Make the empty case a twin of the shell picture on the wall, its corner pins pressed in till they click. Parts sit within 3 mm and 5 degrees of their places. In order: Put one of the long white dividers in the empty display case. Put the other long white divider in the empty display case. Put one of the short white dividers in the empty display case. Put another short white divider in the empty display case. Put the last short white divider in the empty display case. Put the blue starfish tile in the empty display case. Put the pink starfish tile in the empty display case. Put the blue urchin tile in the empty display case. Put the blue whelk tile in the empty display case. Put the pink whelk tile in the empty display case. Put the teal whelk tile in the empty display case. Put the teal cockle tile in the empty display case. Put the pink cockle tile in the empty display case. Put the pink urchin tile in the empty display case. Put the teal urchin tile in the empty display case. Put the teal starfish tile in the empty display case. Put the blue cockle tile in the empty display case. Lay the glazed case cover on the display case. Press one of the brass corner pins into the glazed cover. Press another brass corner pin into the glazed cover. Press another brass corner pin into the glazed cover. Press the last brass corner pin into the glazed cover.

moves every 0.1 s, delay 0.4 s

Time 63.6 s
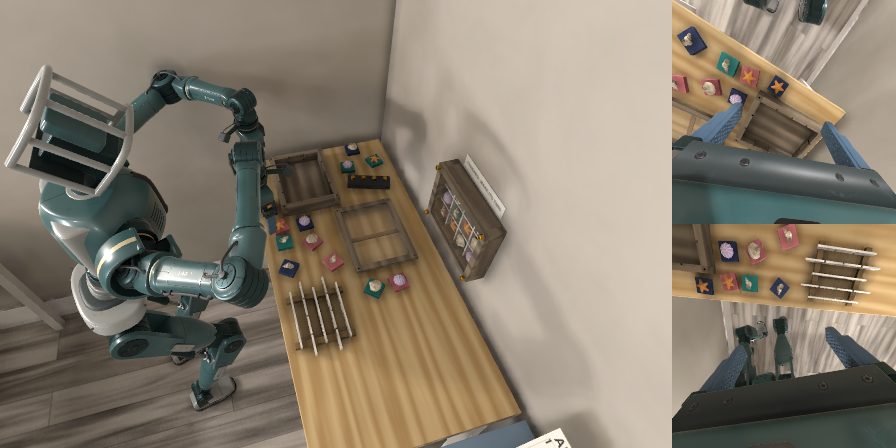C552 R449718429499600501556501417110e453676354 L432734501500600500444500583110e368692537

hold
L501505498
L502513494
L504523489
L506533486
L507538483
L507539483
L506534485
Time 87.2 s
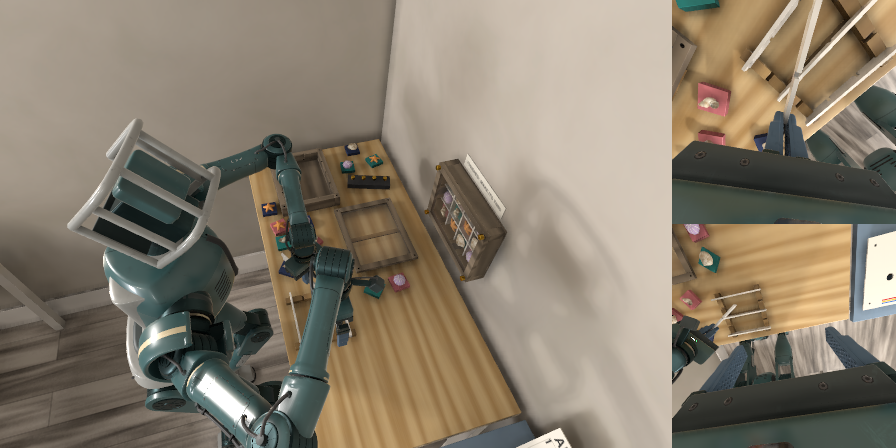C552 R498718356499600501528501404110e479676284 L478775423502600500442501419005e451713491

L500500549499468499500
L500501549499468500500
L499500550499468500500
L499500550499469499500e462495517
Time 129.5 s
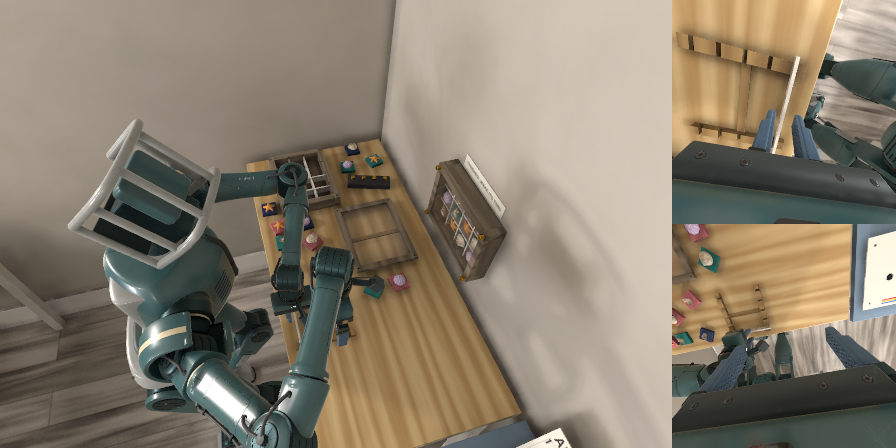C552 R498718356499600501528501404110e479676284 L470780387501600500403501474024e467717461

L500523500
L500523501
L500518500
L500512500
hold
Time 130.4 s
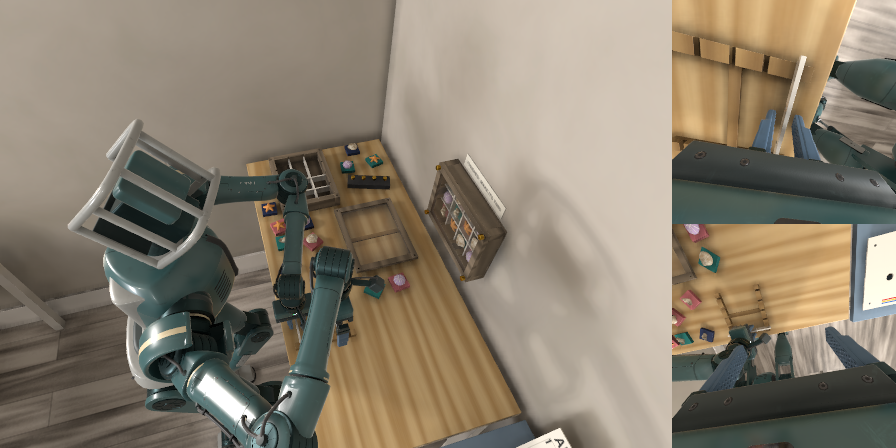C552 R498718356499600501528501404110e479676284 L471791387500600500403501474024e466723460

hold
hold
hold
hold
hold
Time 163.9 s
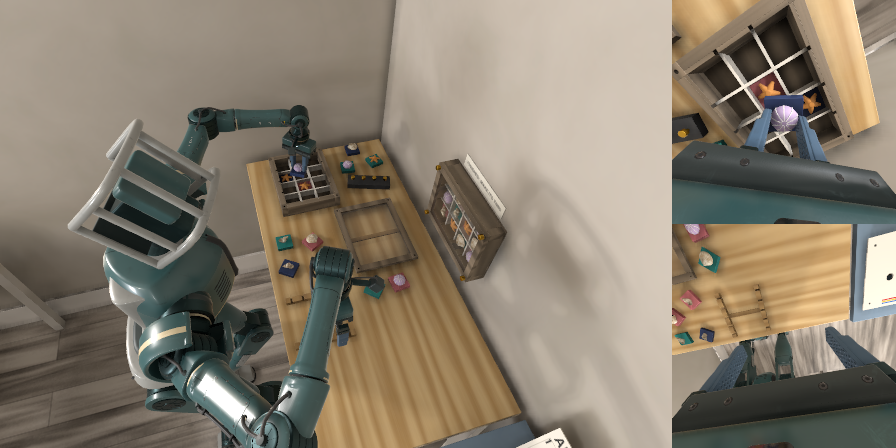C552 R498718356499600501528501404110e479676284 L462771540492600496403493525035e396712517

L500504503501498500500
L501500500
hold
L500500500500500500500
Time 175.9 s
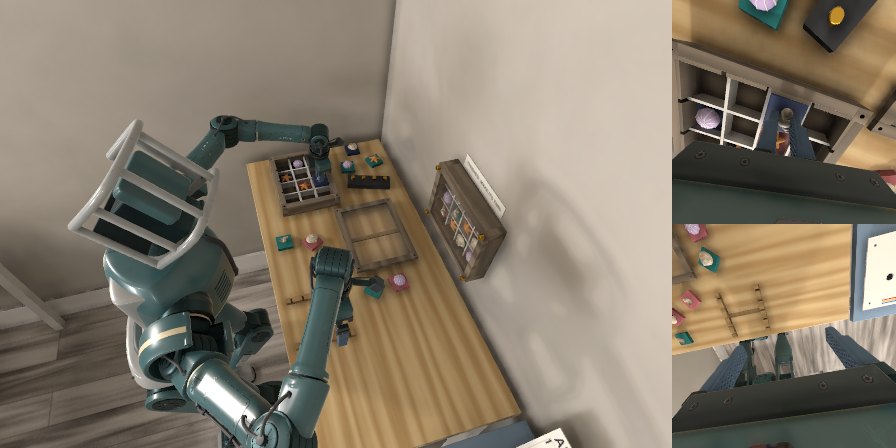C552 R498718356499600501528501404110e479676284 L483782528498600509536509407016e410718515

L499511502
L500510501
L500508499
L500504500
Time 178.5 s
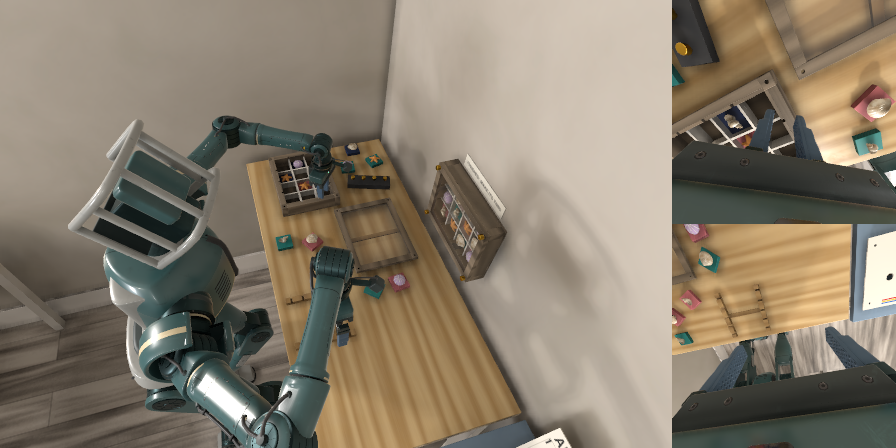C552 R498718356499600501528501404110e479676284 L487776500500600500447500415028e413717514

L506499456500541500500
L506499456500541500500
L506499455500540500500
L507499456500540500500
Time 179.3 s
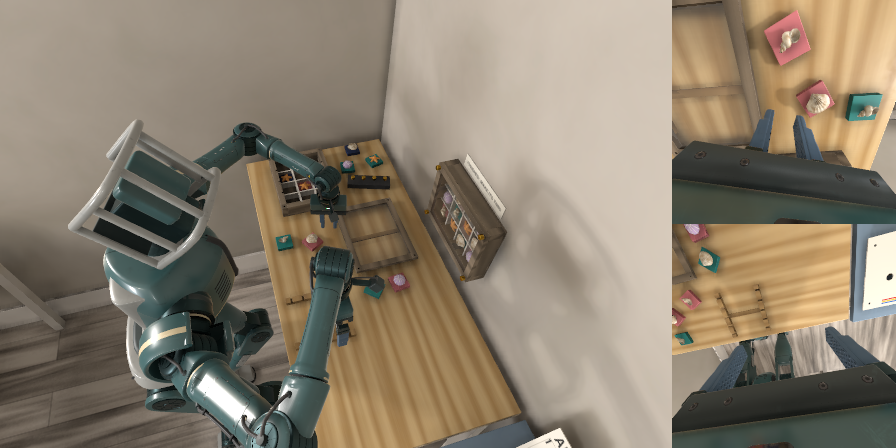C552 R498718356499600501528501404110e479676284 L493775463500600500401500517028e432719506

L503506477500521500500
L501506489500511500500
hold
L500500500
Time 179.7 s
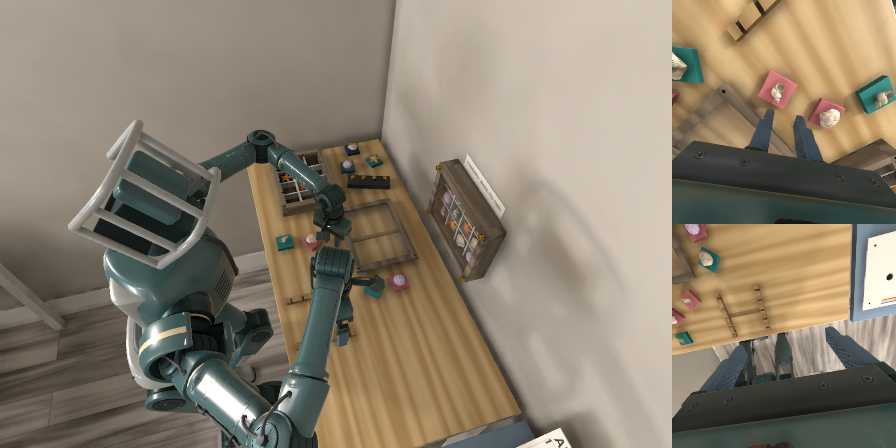C552 R498718356499600501528501404110e479676284 L496775446499600500424499565028e442720498

hold
hold
hold
hold
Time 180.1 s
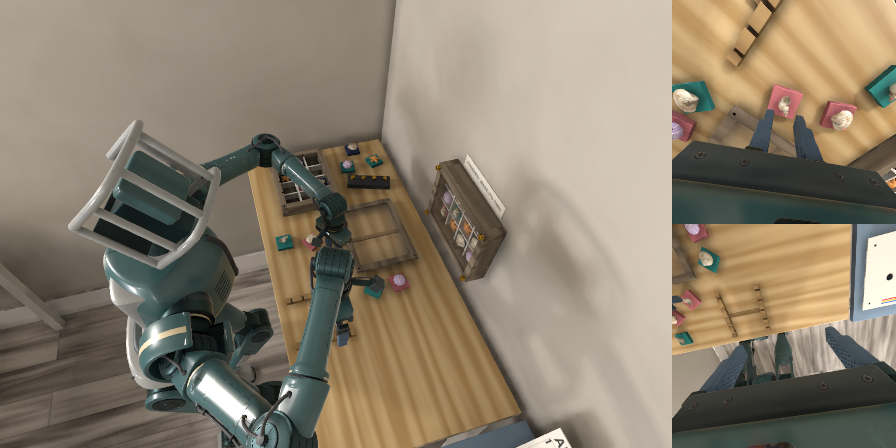C552 R498718356499600501528501404110e479676284 L496777443499600500431499572028e444721497

L501509500
L501519500
L500525499e500508498
L500525499499499500500e499509498
L500520500e500506498
L500514500e499506499
L500506500
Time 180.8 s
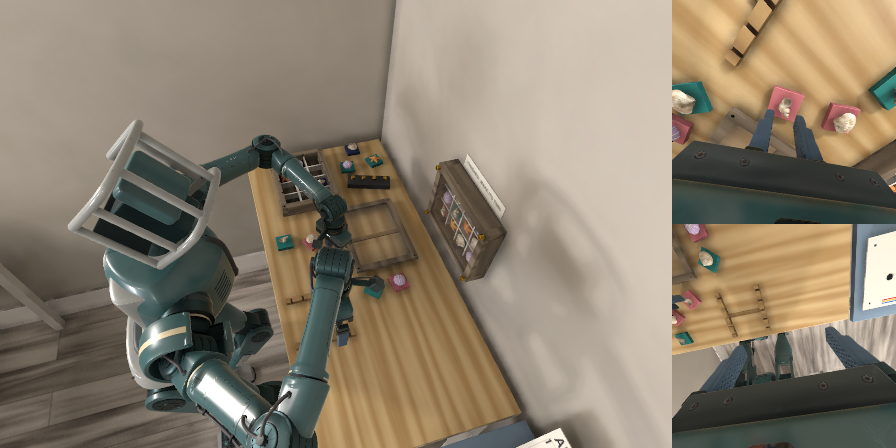C552 R498718356499600501528501404110e479676284 L496783443499600500431499572028e444723496

L500502500
hold
L500500501500500500480
hold
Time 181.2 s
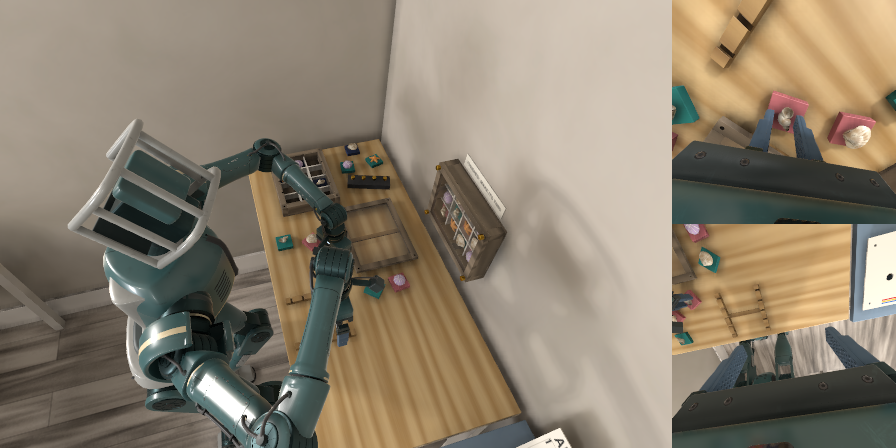C552 R498718356499600501528501404110e479676284 L496790443499600500430500572028e444725496

hold
hold
hold
hold
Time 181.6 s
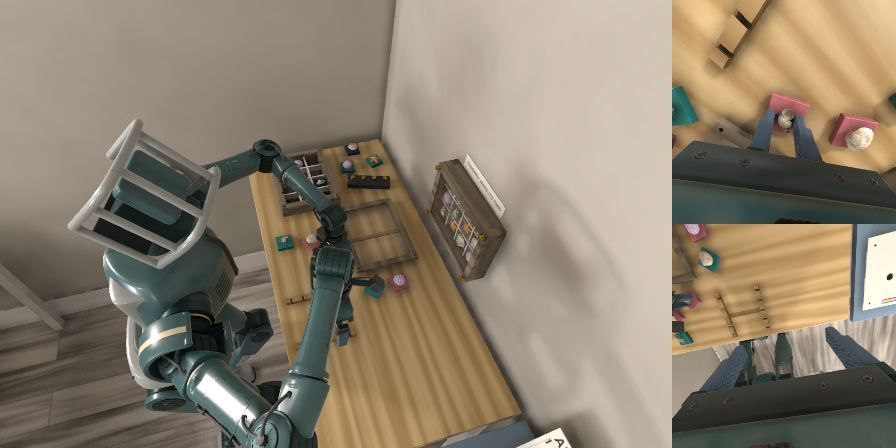C552 R498718356499600501528501404110e479676284 L497790443499600500430500572018e444725496

L500487500
L500473501
L498458506500495500500
L493454515500489500500
L486467531500477500500
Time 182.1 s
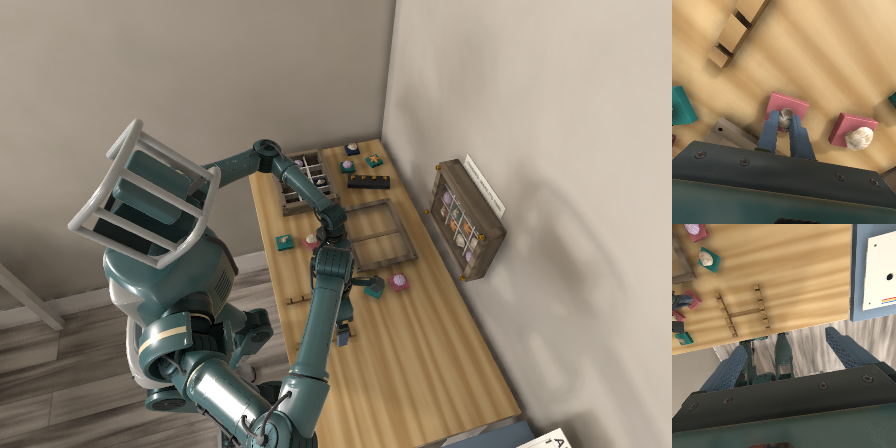C552 R498718356499600501528501404110e479676284 L496789443499600500430500572016e444725496

L479485545500466501500
L476497552500461501500
L475500553500460501500
L476501553500460501500
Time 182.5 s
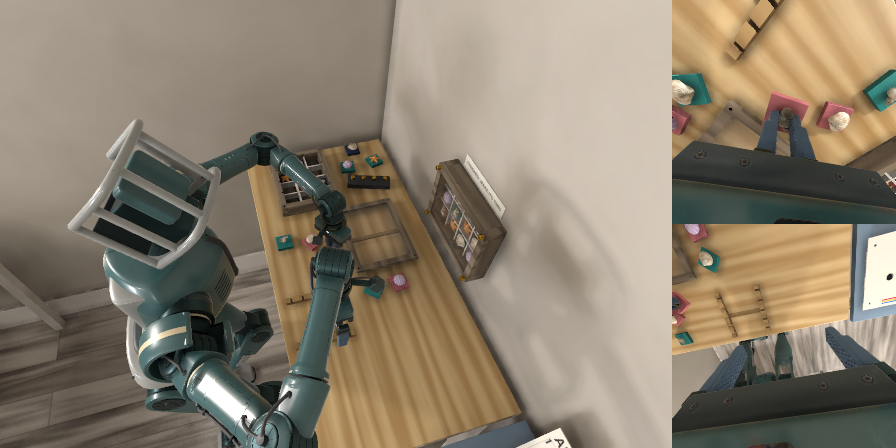C552 R498718356499600501528501404110e479676284 L495773448500600499423501564016e439718502

L476501553501460501500
L476501553501461500500
L476500553500461500500
L475501553500460500500
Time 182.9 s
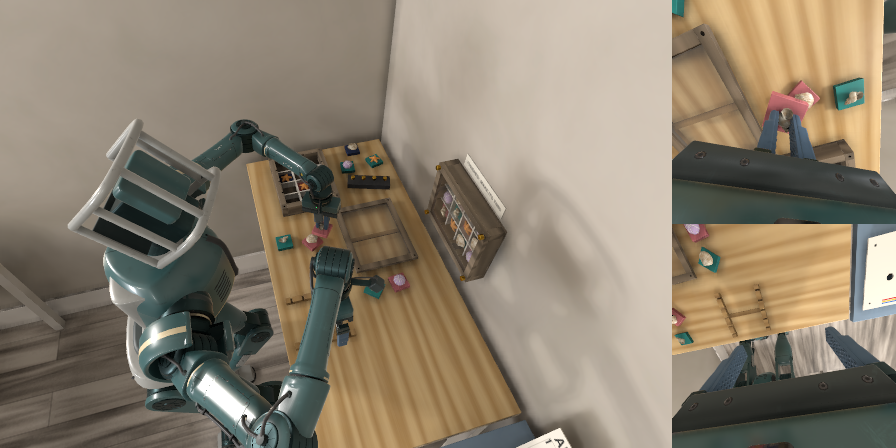C552 R498718356499600501528501404110e479676284 L483771471500600499400500506016e420716512

L476501553500460500500
L476500553500460501500
L476500553500461501500
L476500553501461500500
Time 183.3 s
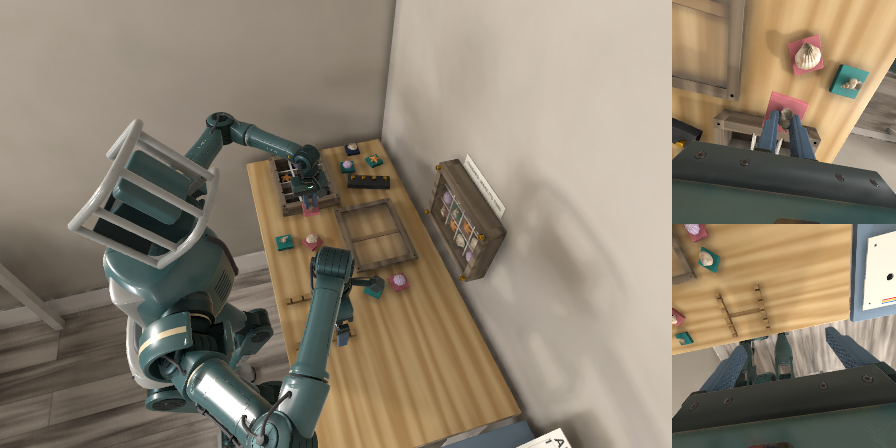C552 R498718356499600501528501404110e479676284 L474771491500600499410500457016e401714517

L476501553501460500500
L476500553500460500500
L476500554500461500500
L476501553501461500500
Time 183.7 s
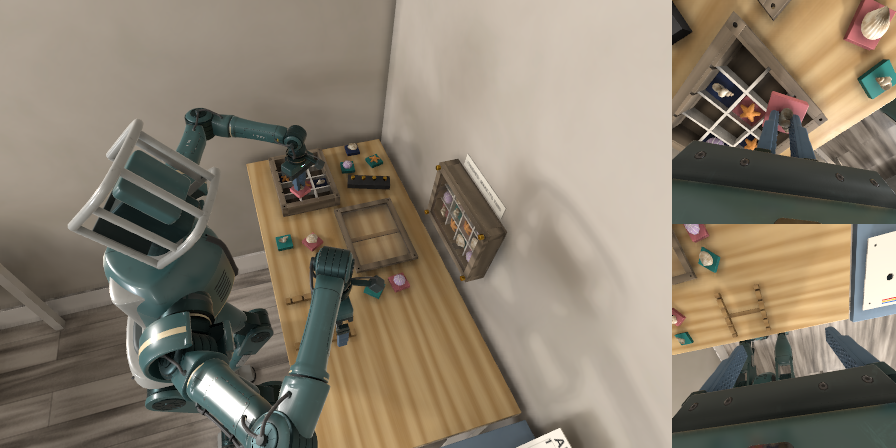C552 R498718356499600501528501404110e479676284 L463771512500600499448499415016e387712517

L477503550501463501500
L482507538501472500500
L489511524500483500500
L495509510500492500500
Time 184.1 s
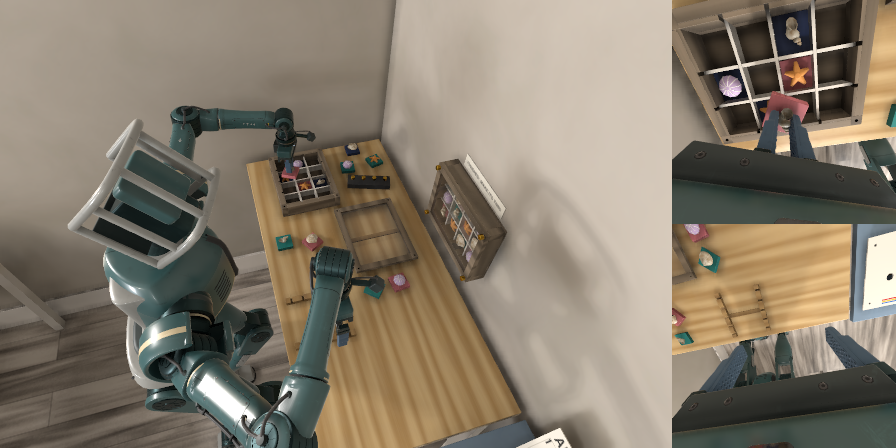C552 R498718356499600501528501404110e479676284 L453771534500600499502499400016e380710517

L499504503
hold
hold
hold
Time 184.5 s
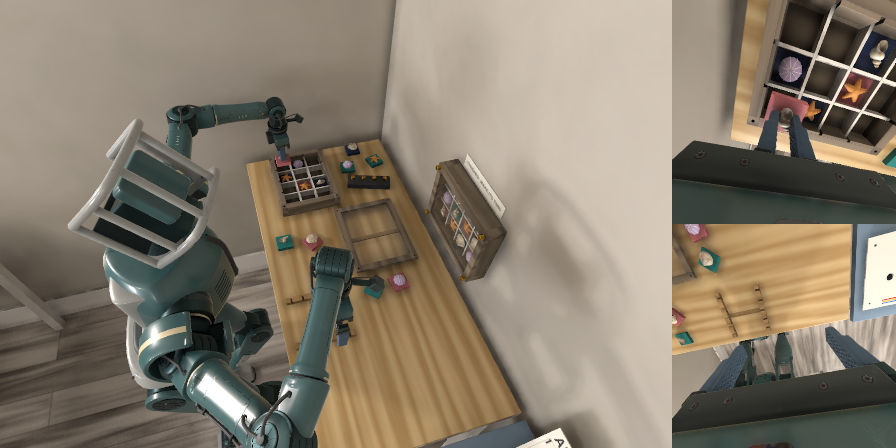C552 R498718356499600501528501404110e479676284 L446775548500600499538499408016e379710516

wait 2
L500503499
L500506499
L500509499
L500509500
L499510501
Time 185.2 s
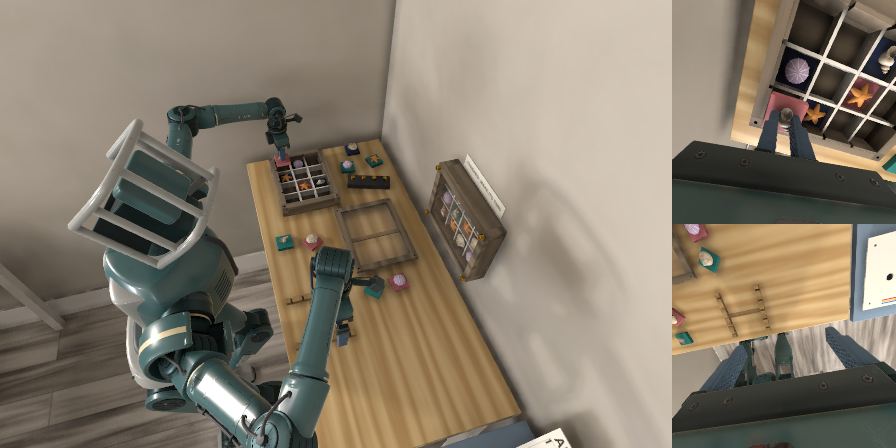C552 R498718356499600501528501404110e479676284 L446775548500600499538499408016e379710516

L498509501500501500500
L498508501
L499508500
L500510500
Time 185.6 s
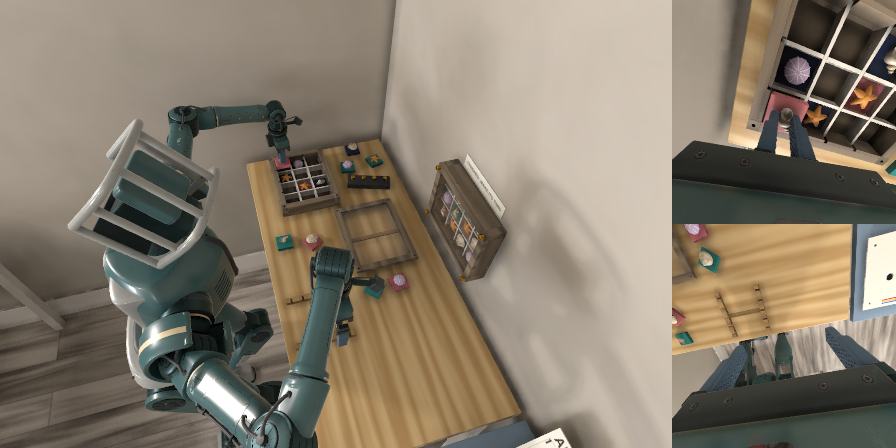C552 R498718356499600501528501404110e479676284 L446779548500600499538499408016e380711516

L501511499
L501512500
L500512500
L500508500
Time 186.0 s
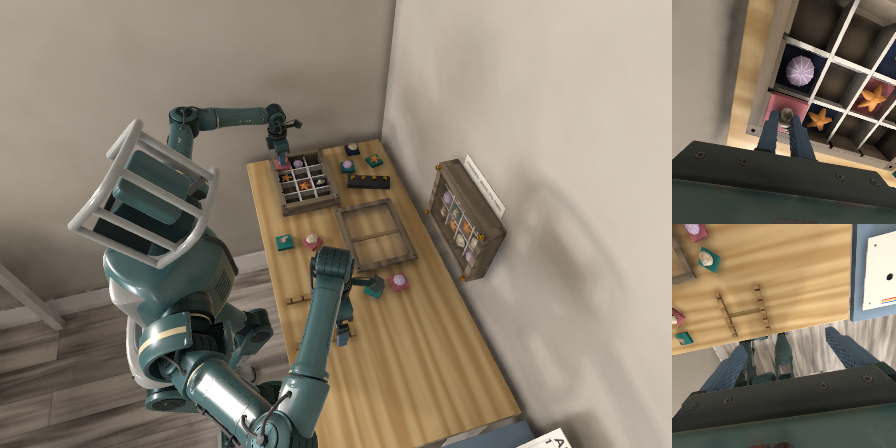C552 R498718356499600501528501404110e479676284 L446783548500600499537499407016e380711516

L501504500
hold
L500500500
hold
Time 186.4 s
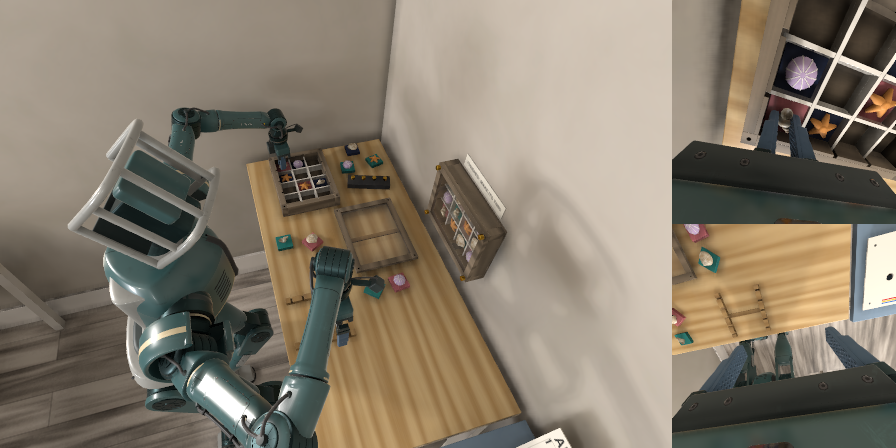C552 R498718356499600501528501404110e479676284 L446788548500600499537499407016e381712517

hold
L500500500500500500510
L500500500500500500506
hold
hold
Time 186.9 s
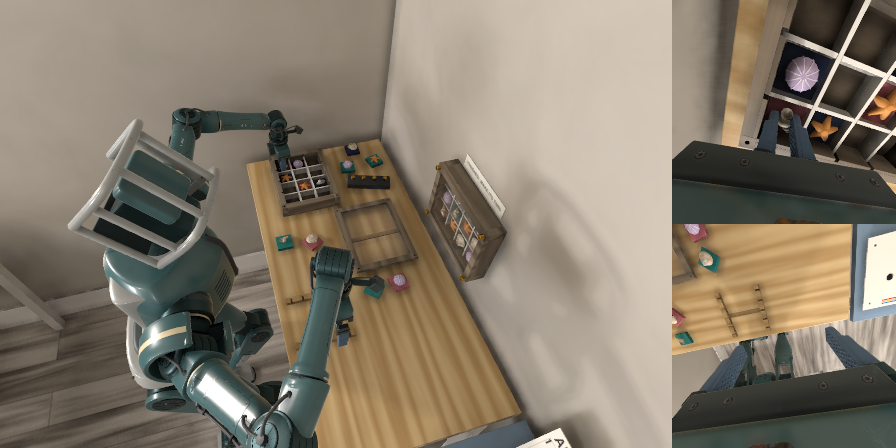C552 R498718356499600501528501404110e479676284 L446788548500600499537499407016e381712517

hold
hold
L500488500
L500476498500502500506
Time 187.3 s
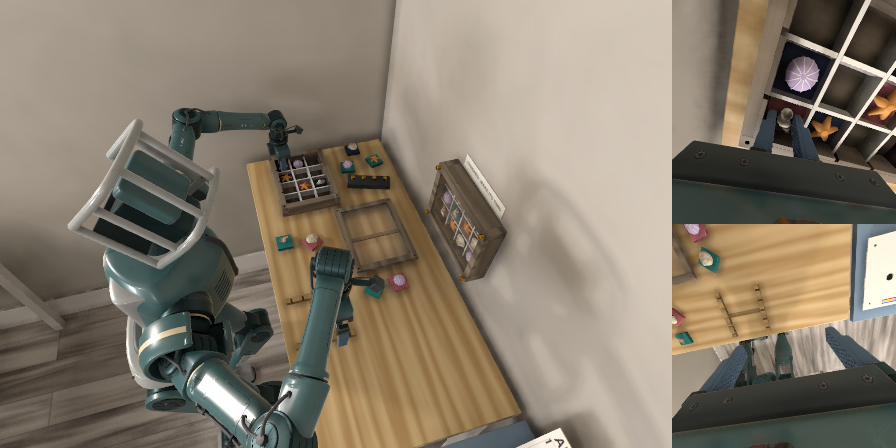C552 R498718356499600501528501404110e479676284 L446788548500600499537499407022e381712517

L501470488501513500500
L502475476500525500500
L504485467500534500500
L503494464500538501500
L503499463500539501500
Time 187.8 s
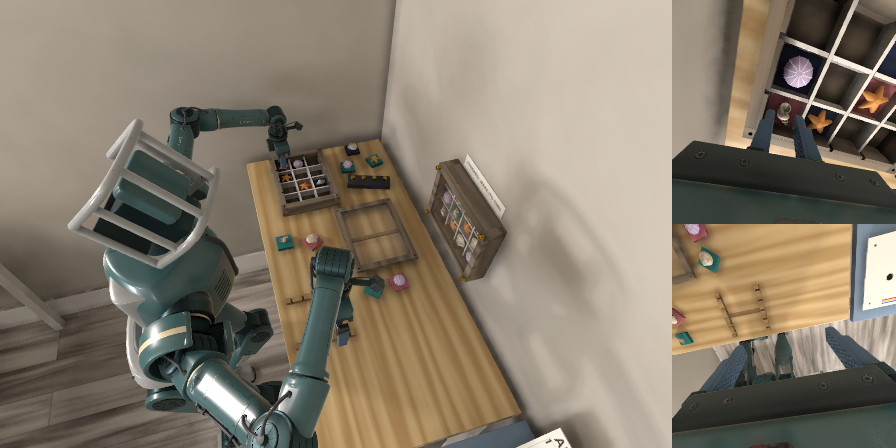C552 R498718356499600501528501404110e479676284 L446780547500600500531500405028e379710516

L503500463500539500500
L503500462499539500500
L503500463499539500500
L503500463499539500500
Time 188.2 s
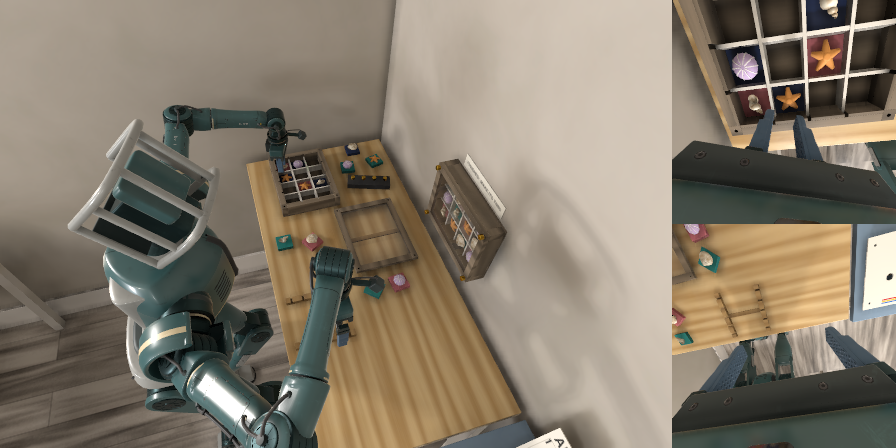C552 R498718356499600501528501404110e479676284 L448776532500600500479500402028e376709516

L503499463500538500500
L504499462500538500500
L504499463500539500500
L503500463499539501500
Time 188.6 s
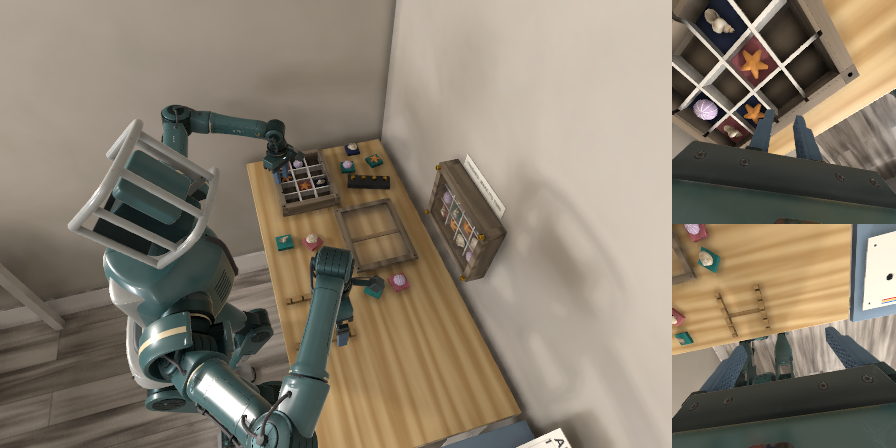C552 R498718356499600501528501404110e479676284 L449776517500600500430500429028e375709516

L503500463499539501500
L503500463500539500500
L503499463500539500500
L503499463500538500500e519505502
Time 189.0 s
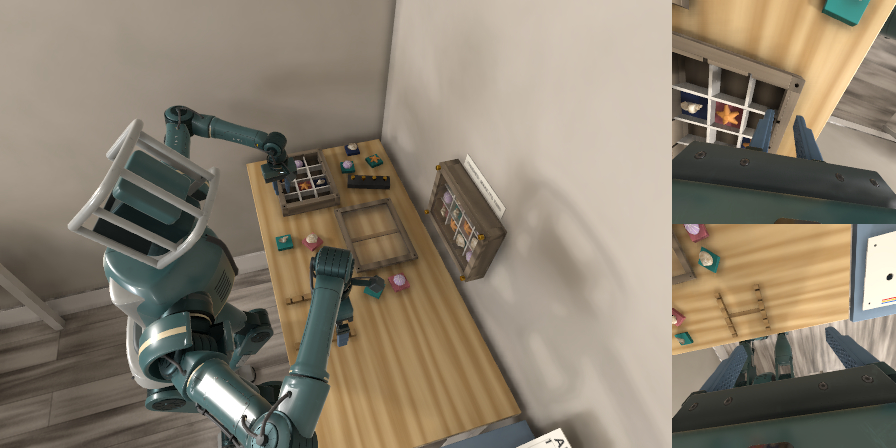C552 R498718356499600501528501404110e479676284 L451776502500600501403500477028e378710516

L504499463499539500500
L503499463499539500500
L502500463500539501500
L503500464500538500500
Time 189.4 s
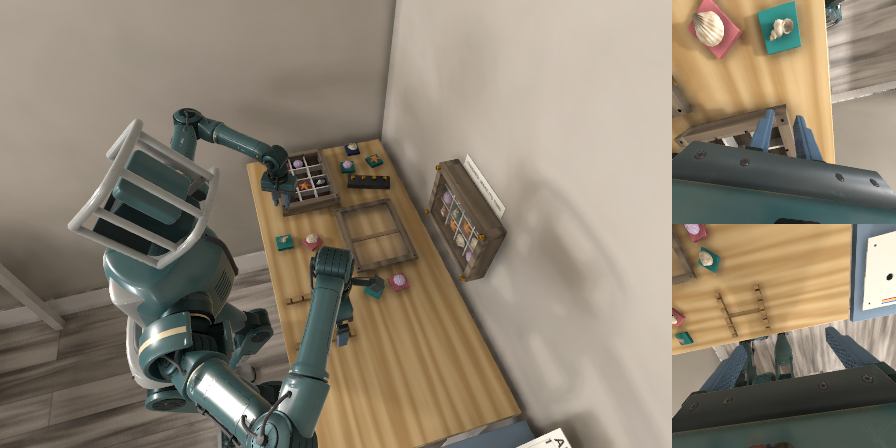C552 R498718356499600501528501404110e479676284 L452776486500600501405499532028e385713517

L503500466500536500500
L502503473499528500500
L501506481500520501500
L501506491500510500500
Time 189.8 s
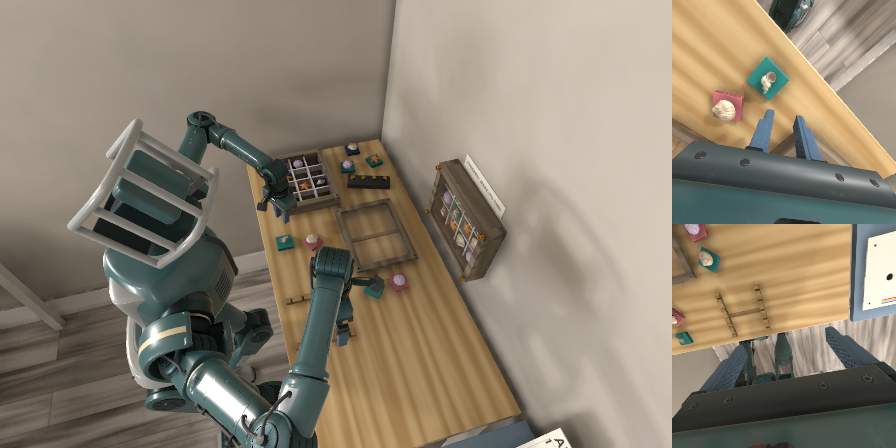C552 R498718356499600501528501404110e479676284 L454775469500600501442499582028e395717517

hold
L500500500
hold
hold
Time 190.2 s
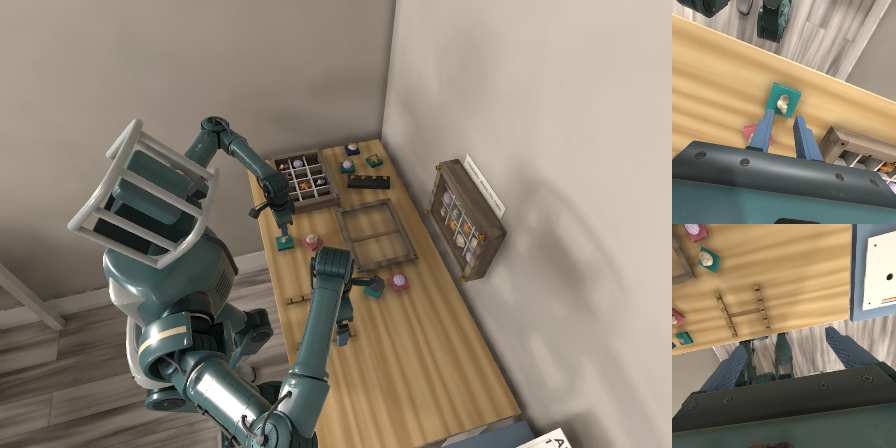C552 R498718356499600501528501404110e479676284 L455777463499600501464499593028e403720516

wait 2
L500509500
L500519500
L500525500
L500525500
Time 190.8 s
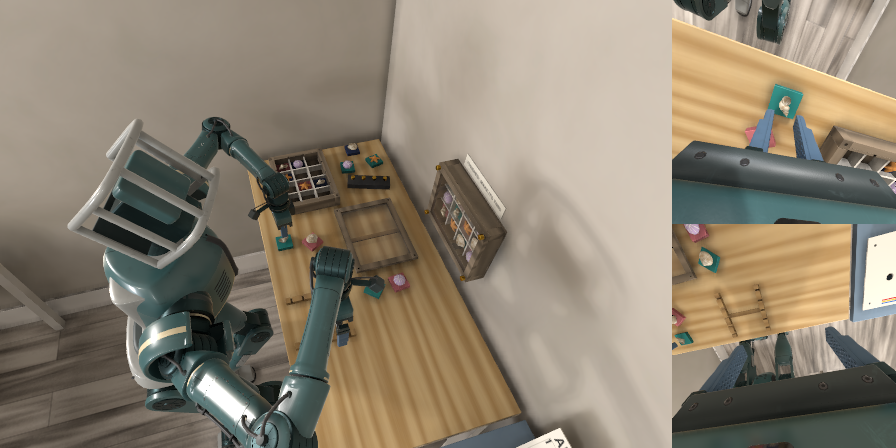C552 R498718356499600501528501404110e479676284 L455777463500600501464499593028e403720516

L500520500e502504499
L500514500
L500506500500500500500
hold
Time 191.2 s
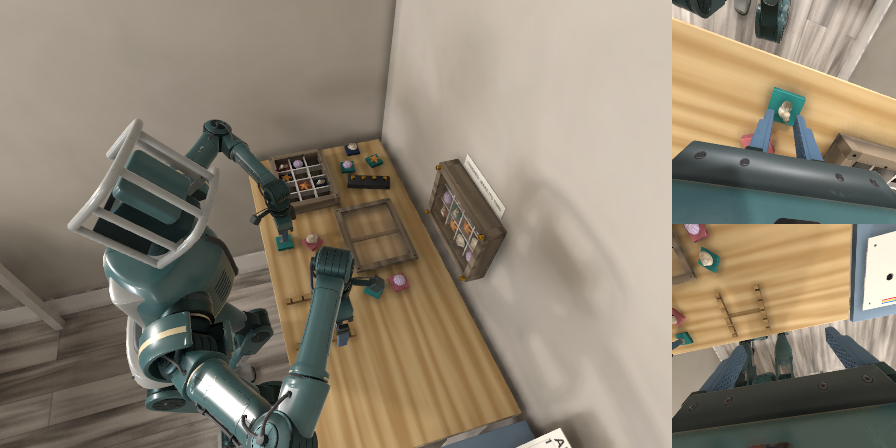C552 R498718356499600501528501404110e479676284 L455786463499600501464499593028e403723515

hold
L500500500500500500480
hold
hold
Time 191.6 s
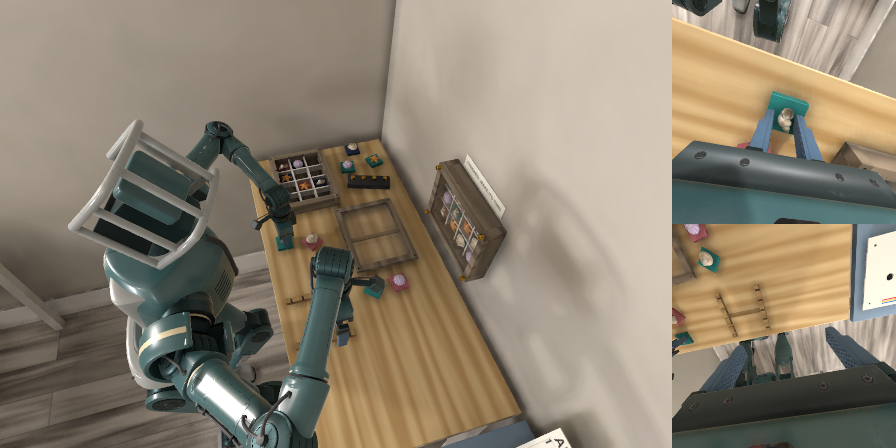C552 R498718356499600501528501404110e479676284 L455790463499600501464499593028e403724515

hold
hold
hold
hold
hold
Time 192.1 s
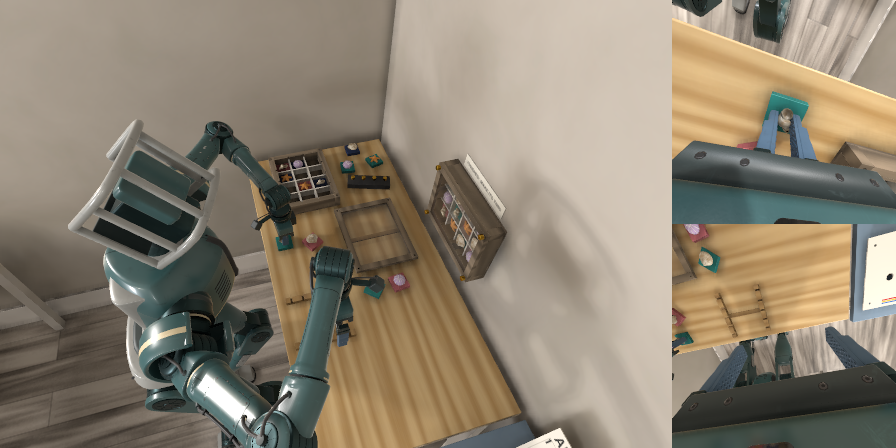C552 R498718356499600501528501404110e479676284 L455790463499600501464499593016e403724515

L500487500
L501472501500499500500
L502457505500494500500
L502454512500486501500
L503467522501474501500
L504486530501465502500
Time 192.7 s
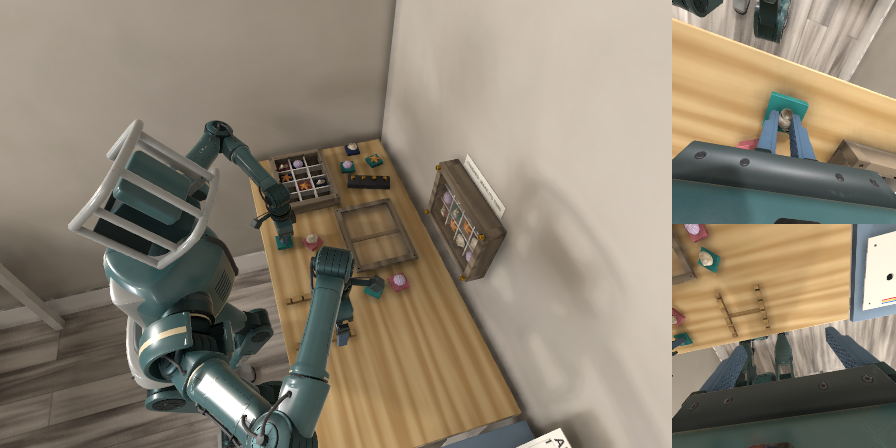C552 R498718356499600501528501404110e479676284 L455784463500600501463499593016e403722516

L505498534501460502500
L505501535502459501500
L505501534503459500500
L506500534503459500500
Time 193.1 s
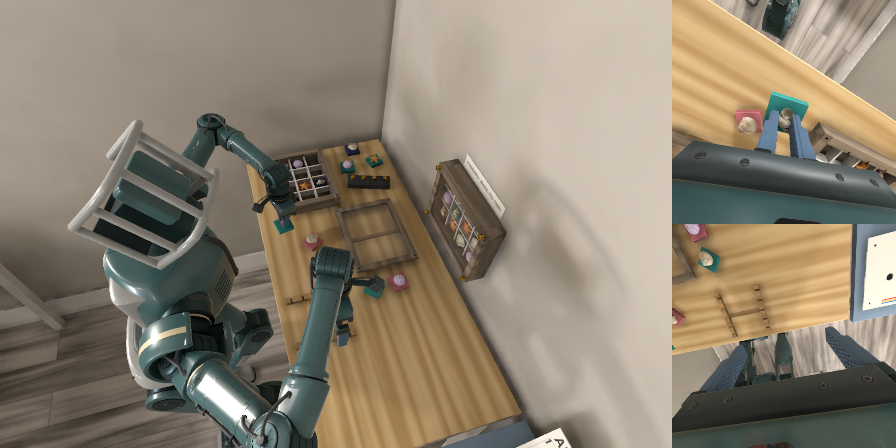C552 R498718356499600501528501404110e479676284 L456771473497600501430498571016e398716517

L506500534503459501500
L505500534503460501500
L504500534503460500500
L505500534503460500500e494495501
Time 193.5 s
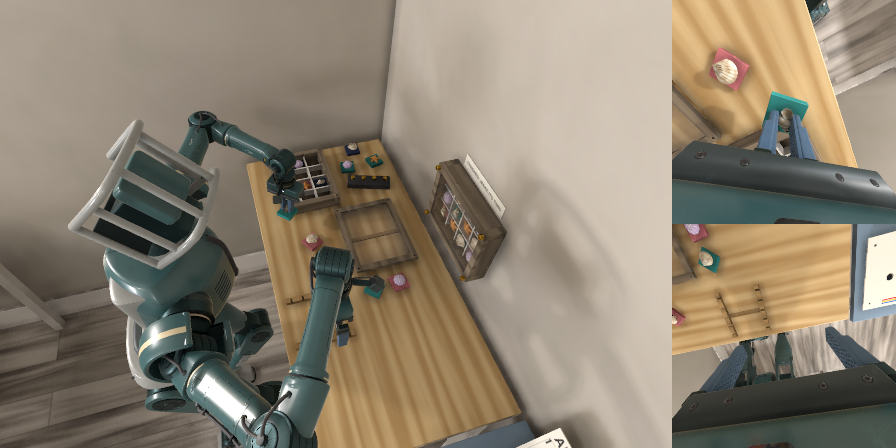C552 R498718356499600501528501404110e479676284 L458771487496600502402495519016e393715517

L505500534504460500500
L505500534504459500500
L505500534504459500500
L505500534504460499500
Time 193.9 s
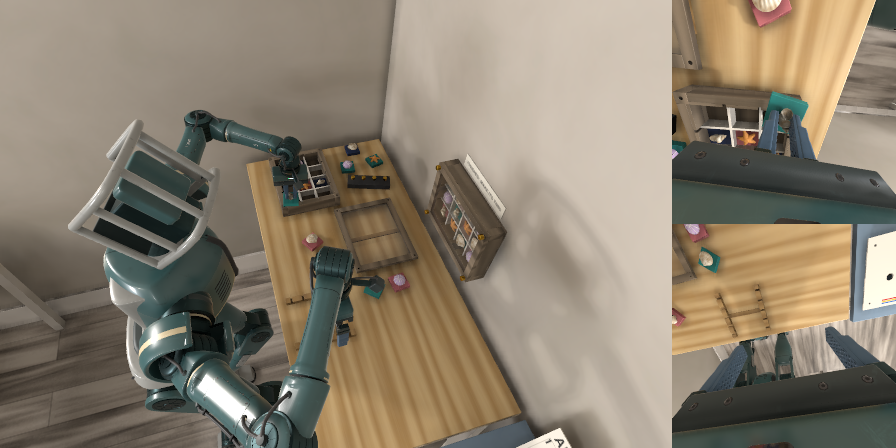C552 R498718356499600501528501404110e479676284 L460771499494600503405495469016e391714517

L505500534505460499500
L505500534505460499500
L505500534505460499500
L505500534505460499500
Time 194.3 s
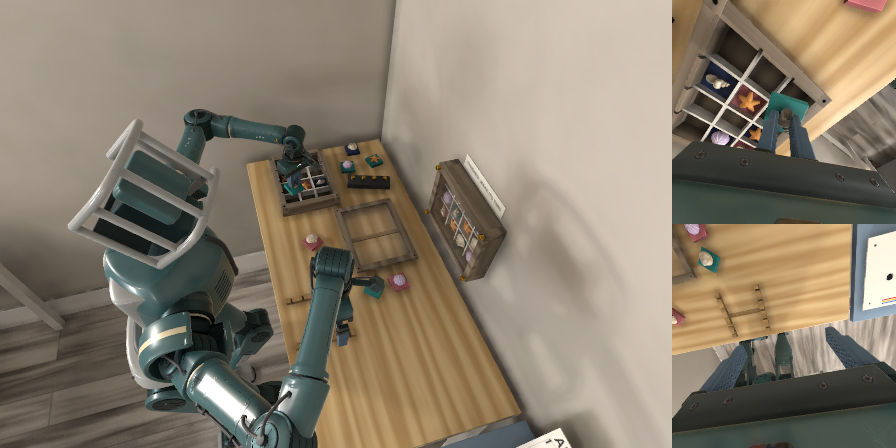C552 R498718356499600501528501404110e479676284 L462771515492600504444499417016e391714517

L505500534505460499500
L505502532505462499500
L503507525505470499500
L502511516503481500500
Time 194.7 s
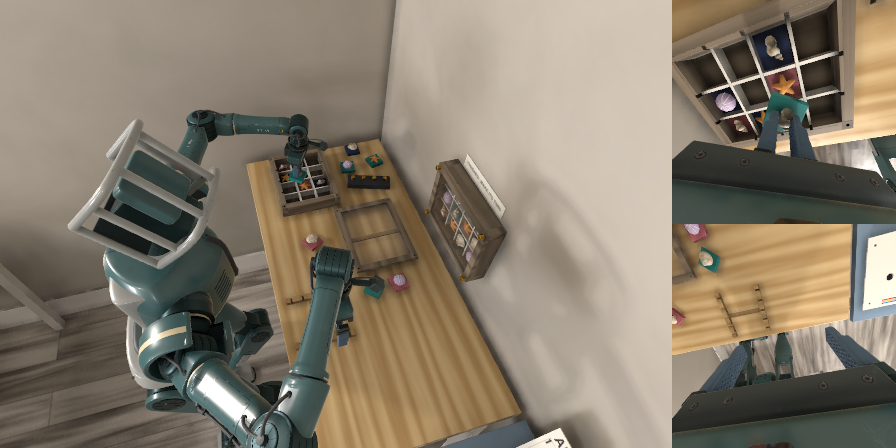C552 R498718356499600501528501404110e479676284 L463771527490599505492504400016e394715517

L501509508502491500500
hold
hold
hold
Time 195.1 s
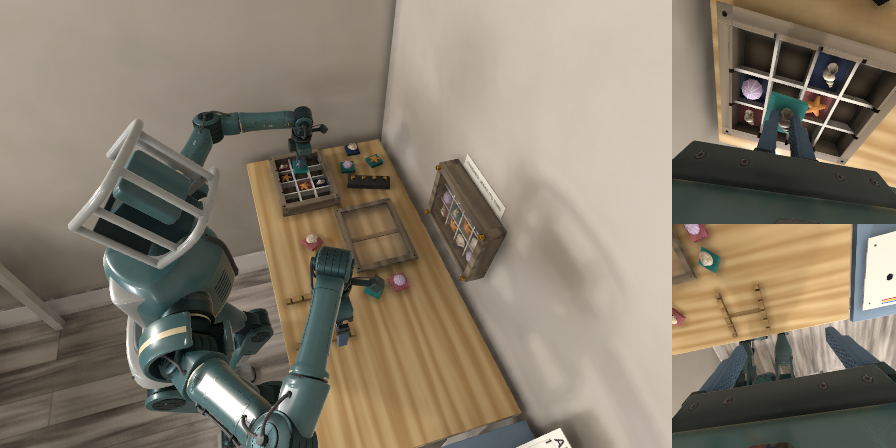C552 R498718356499600501528501404110e479676284 L464774538488599506536510407016e398716517

hold
hold
hold
L500503499
L499506499e499498500
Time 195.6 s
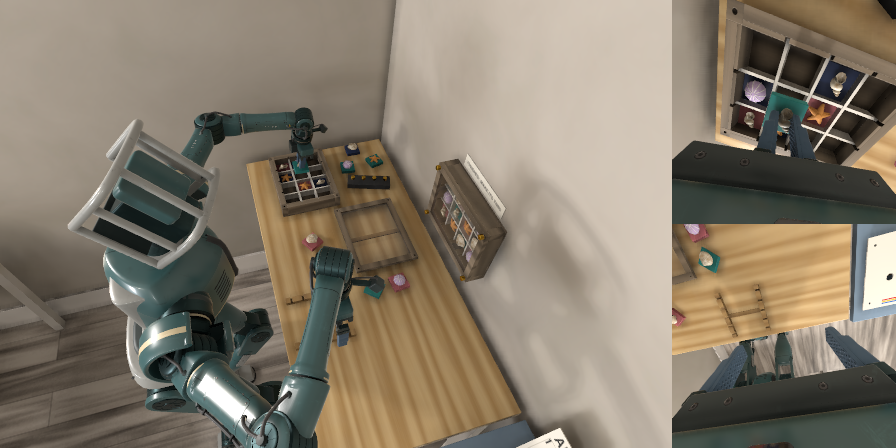C552 R498718356499600501528501404110e479676284 L465774538488599506537510408016e398717517

L499511500e499498500
L500514500
L500512500
L500507500
L501504500
L502504499499500499500
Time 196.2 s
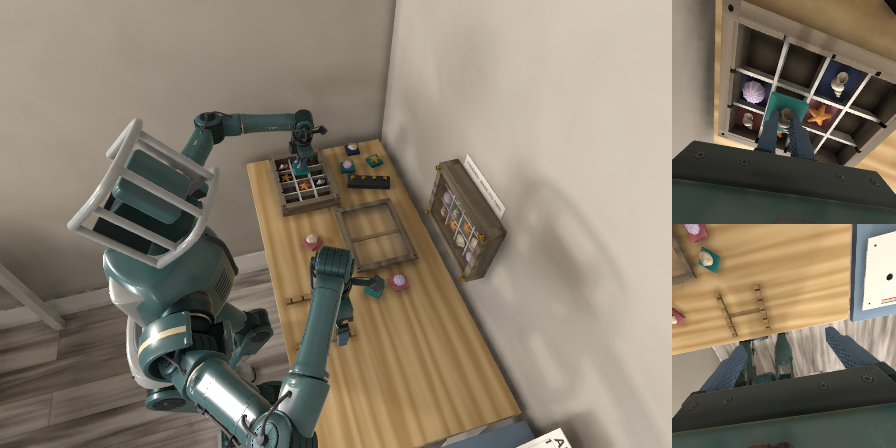C552 R498718356499600501528501404110e479676284 L464778538488599506537510408016e398716517

L501504499498500497500
L500505500497500495500
L498507501496500492500
L498510501495500491500
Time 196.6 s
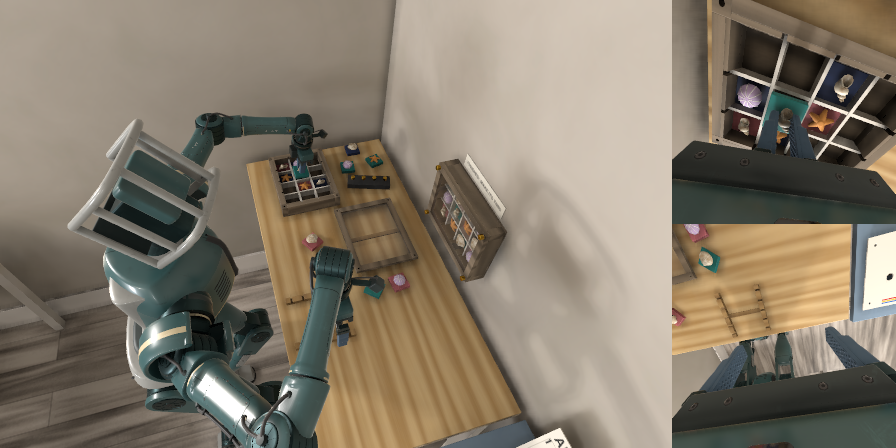C552 R498718356499600501528501404110e479676284 L465781538489599506537510408016e399717517

L498512501
L500512500
L500509500
hold
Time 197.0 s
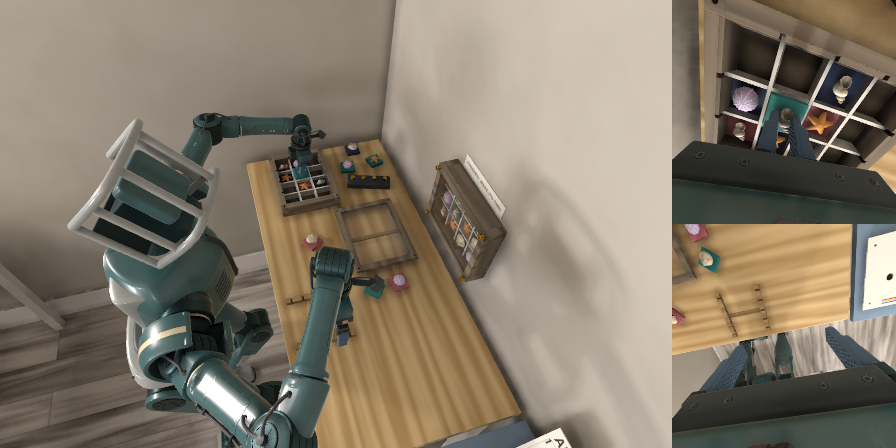C552 R498718356499600501528501404110e479676284 L464783538497600502537503407016e394717517

L500501500
hold
hold
L500500500500500500510
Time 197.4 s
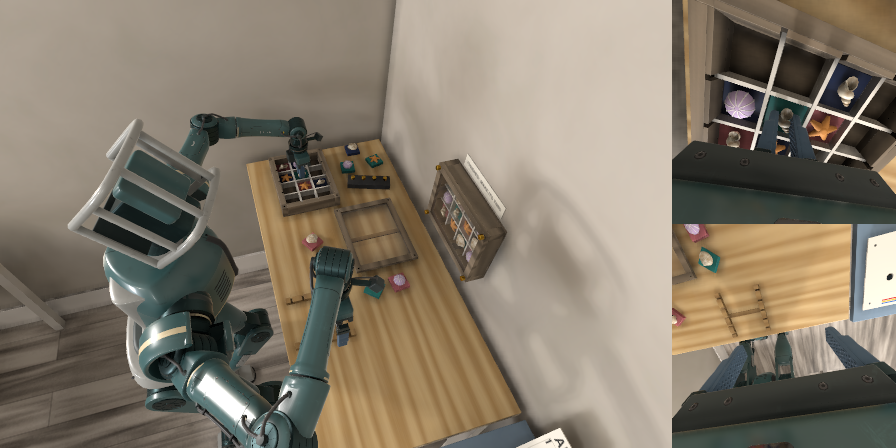C552 R498718356499600501528501404110e479676284 L464788538500600500537500407016e394718517

L500500500500500500506
hold
hold
hold
hold
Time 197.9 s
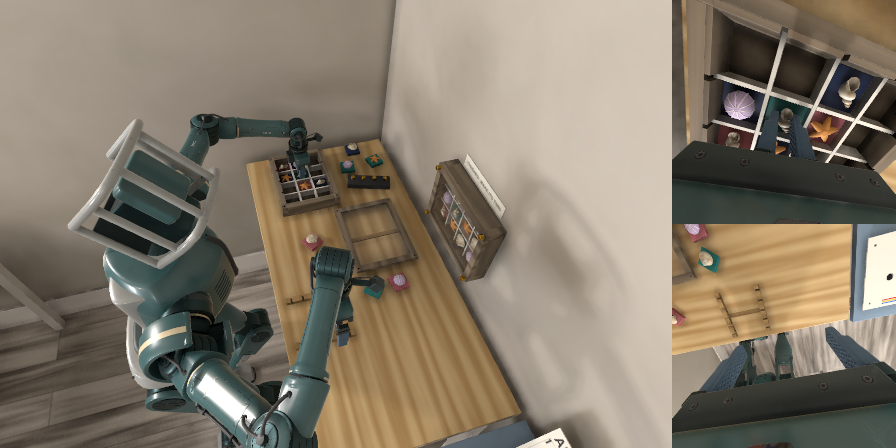C552 R498718356499600501528501404110e479676284 L464788538500600500537500407022e394718517

L500488500
L501476498500501500530
L508470484500504499500
L517475468500507500500
L524485456500509500500
L526494450499510500500
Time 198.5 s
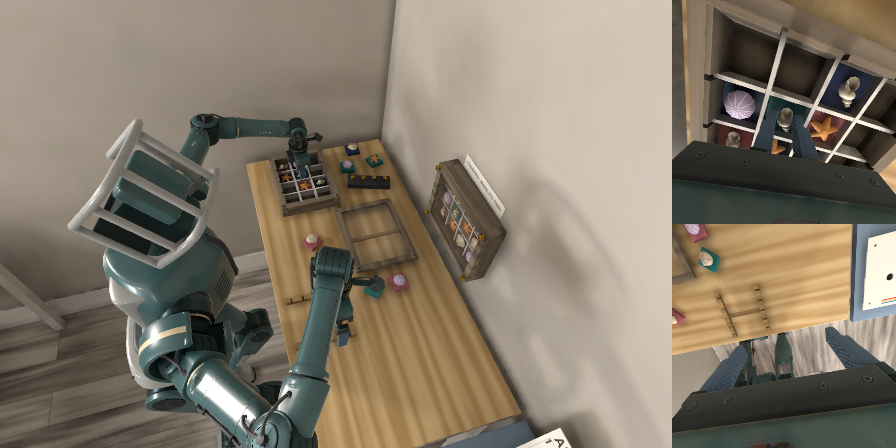C552 R498718356499600501528501404110e479676284 L464785538500600500537500407023e393717517

L527498447499510500500
L527499447500510500500
L527499447500510500500
L527500448500510500500e533505492
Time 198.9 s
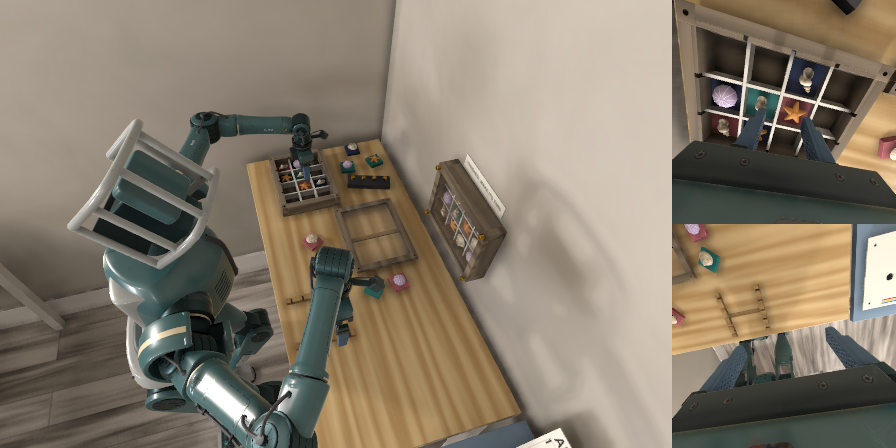C552 R498718356499600501528501404110e479676284 L472776525500600500527500404052e398717517

L527500448499511500500
L527499448499511500500
L527499448500510500500
L527499448500510500500
